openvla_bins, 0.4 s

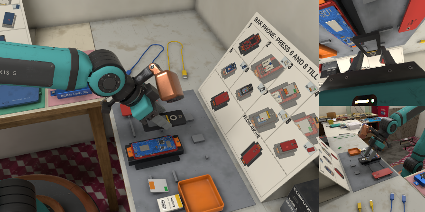R 11 30 802, 59 46 66, -26 -67 70, 51. Camera 649, 1 -72 -69

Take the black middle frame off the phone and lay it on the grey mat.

153 84 177 128 128 128 95
